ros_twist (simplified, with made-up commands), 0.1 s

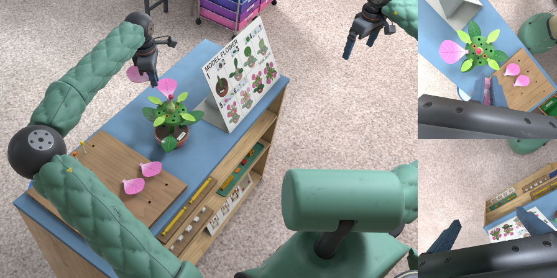R 493 -650 429, 0 0 -100, 0 100 0, 110. L 820 -69 336, -11 -14 -98, -78 62 0, 12. Camera -77 450 1293, 48 -42 -77, -60 -80 5

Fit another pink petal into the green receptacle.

right_twist: {linear: {x: 0.004, y: -0.003, z: -0.004}, angular: {x: 0.00, y: 0.00, z: 0.00}}
right_gripper: {position: 0.110}
left_twist: {linear: {x: 0.027, y: -0.059, z: -0.246}, angular: {x: -0.02, y: 0.03, z: 0.55}}
left_gripper: {position: 0.000}
